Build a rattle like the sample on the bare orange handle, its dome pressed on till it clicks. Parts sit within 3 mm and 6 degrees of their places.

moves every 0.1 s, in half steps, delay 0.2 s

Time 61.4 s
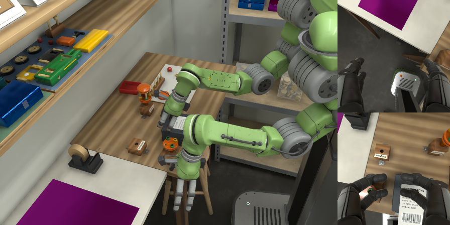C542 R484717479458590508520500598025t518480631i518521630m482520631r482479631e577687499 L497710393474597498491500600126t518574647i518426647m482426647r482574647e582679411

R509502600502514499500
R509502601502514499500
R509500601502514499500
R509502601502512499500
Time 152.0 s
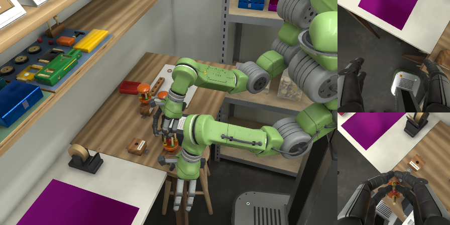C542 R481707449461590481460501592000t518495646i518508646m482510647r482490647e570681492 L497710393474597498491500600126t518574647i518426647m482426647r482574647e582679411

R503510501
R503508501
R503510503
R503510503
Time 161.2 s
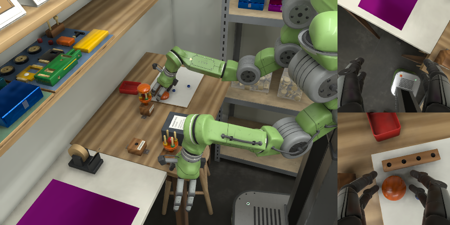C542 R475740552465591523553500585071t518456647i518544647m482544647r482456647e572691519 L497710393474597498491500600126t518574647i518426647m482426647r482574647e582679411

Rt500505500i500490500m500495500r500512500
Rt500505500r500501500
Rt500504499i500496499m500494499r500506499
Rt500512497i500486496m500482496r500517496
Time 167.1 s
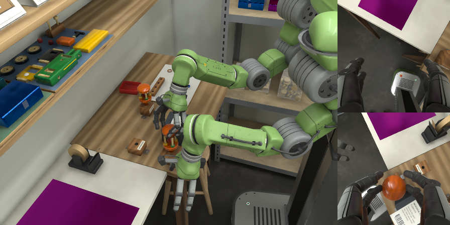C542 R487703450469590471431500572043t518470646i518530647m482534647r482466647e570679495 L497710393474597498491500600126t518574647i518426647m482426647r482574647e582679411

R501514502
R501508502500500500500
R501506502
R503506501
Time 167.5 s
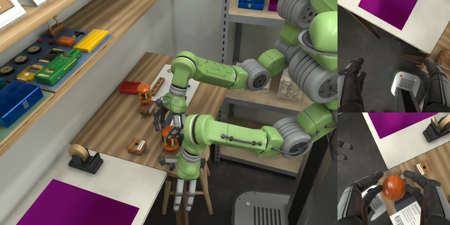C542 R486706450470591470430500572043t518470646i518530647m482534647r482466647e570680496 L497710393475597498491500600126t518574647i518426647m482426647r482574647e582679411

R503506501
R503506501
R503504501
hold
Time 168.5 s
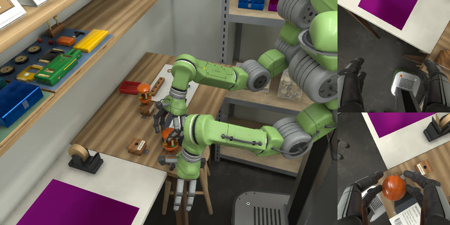C542 R486708450470591471430500572043t518470646i518530647m482534647r482466647e571681496 L497710393474597498491500600126t518574647i518426647m482426647r482574647e582679411

R503516501
R503516501
R503518501
hold
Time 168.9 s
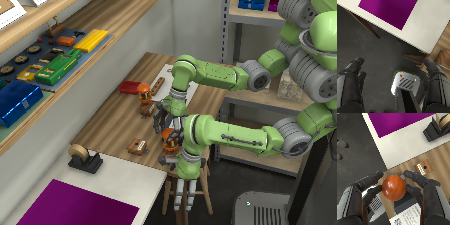C542 R486708450469591471430500572043t518470646i518530647m482534646r482466647e571681496 L497710393474597498491500600126t518574647i518426647m482426647r482574647e582679411

Rm500460485
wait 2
R500500500500500500500
hold
Rm500460485
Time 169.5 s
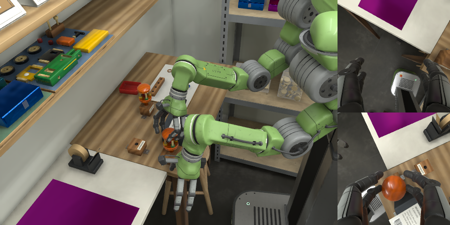C542 R486708450470591471430499572043t518470646i518530647m482533646r482466647e571681495 L497710393474597498491500600126t518574647i518426647m482426647r482574647e582679411

hold
R503502503
R503498501
hold
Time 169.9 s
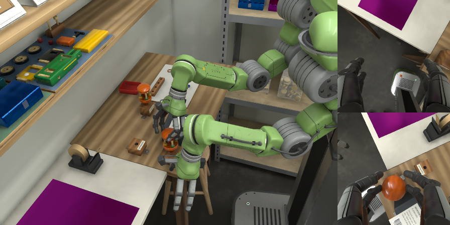C542 R486708450469591471430499572043t518470646i518530647m482533646r482466647e571681495 L497710393474597498491500600126t518574647i518426647m482426647r482574647e582679411

hold
hold
hold
Rt500494500i500506500m500465487r500536487
Rt500488500i500512500m500470490r500530489
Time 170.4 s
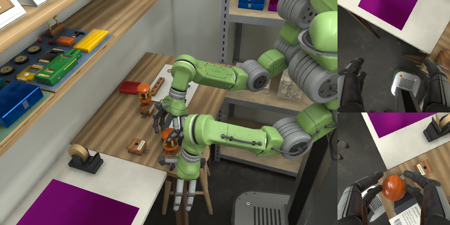C542 R486708450470591471430500572043t518470646i518530647m482533647r482466647e571681495 L497710393474597498491500600126t518574647i518426647m482426647r482574647e582679411

Rt500485500i500516500m500476493r500525492
Ri500512500m500478493r500522493
Rm500480494r500520494
Rm500482495r500518495
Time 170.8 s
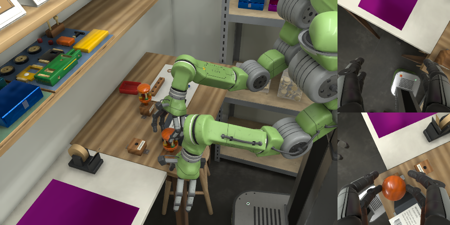C542 R486708450469591471430499572073t518455646i518544647m482534646r482466646e571681495 L497710393475597498491500600126t518574647i518426647m482426647r482574647e582679411

Rm500484496r500516496
Rm500486497r500514497
Rm500488497r500512497
Rm500490498r500510498
Rm500493498r500508498
Rm500495499r500506499
Rm500497499r500504499
Rm500498500r500502500
Rm500500501r500500501
Rm500502501r500498501
Rm500503501r500496501
Rm500504500r500495500
Rm500507500r500492500
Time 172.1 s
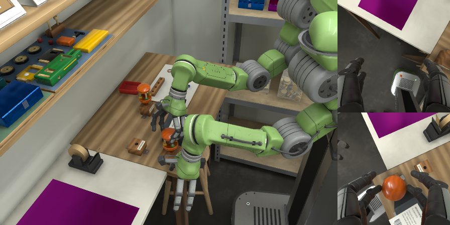C542 R486708450469591471430500572075t518455646i518546647m482538647r482463647e571681495 L497710393474597498491500600126t518574647i518426647m482426647r482574647e582679411

Rm500507500r500493500
hold
hold
R503496503
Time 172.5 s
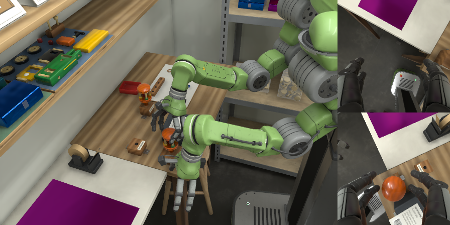C542 R486708450469591471430500572075t518455646i518546647m482545647r482455647e571681495 L497710393475597498491500600126t518574647i518426647m482426647r482574647e582679411

R503488503499500498500r500499500
R505476506499502498500
R504456514500508500500
R504448522500516500500
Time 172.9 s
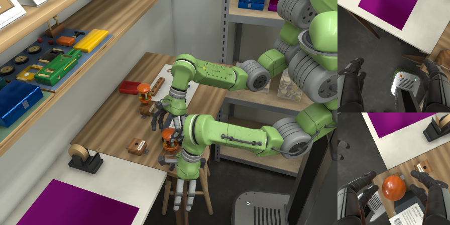C542 R486706450470591471430500572075t518455646i518546647m482545647r482455647e570680495 L497710393474597498491500600126t518574647i518426647m482426647r482574647e582679411

R504464538500526500500
R505482548500532500500
R506488552500534500500
R506490552502534499500
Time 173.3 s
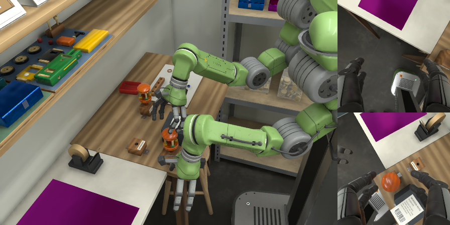C542 R486698456466591475442500581075t518454646i518546647m482545647r482454647e571679497 L497710393475597498491500600126t518574647i518426647m482426647r482574647e582679411

R505490548502534499500
R502490543500530500500
R503492536500526500500
R503492530502520499500
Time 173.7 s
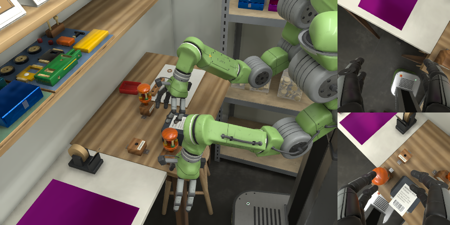C542 R487696468461591485465501594075t518454646i518546647m482545647r482454647e574679499 L497710393475597498491500600126t518574647i518426647m482426647r482574647e582679411

R504494522502514499500
R504496514500510500500
R503498507
hold
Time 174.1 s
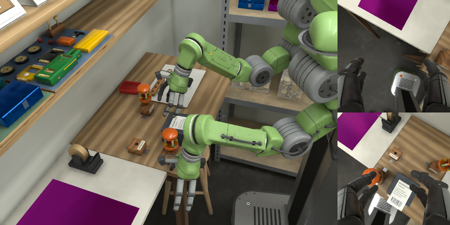C542 R487695474459591490478500598075t518454646i518546647m482545647r482454647e575679500 L497710393475597498491500600126t518574647i518426647m482426647r482574647e582679411

hold
hold
hold
hold
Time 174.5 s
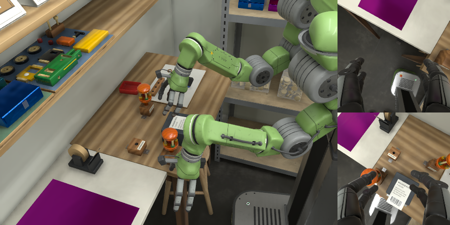C542 R487695474459591491479500598075t518454646i518546647m482545647r482454647e575679500 L497710393474597498491500600126t518574647i518426647m482426647r482574647e582679411

hold
hold
hold
hold
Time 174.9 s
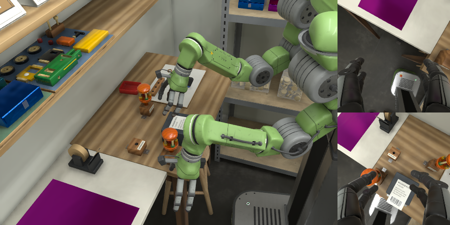C542 R487695474459591491479500598075t518454646i518546647m482545647r482454647e575679500 L497710393474597498491500600126t518574647i518426647m482426647r482574647e582679411

hold
hold
hold
hold
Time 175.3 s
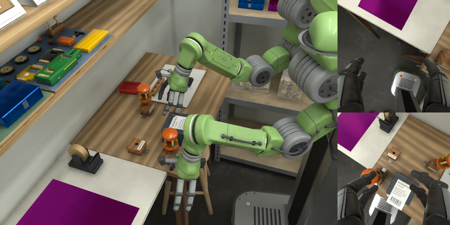C542 R487695474459591491479500598075t518454646i518546647m482545647r482454647e575679500 L497710393474597498491500600126t518574647i518426647m482426647r482574647e582679411

done
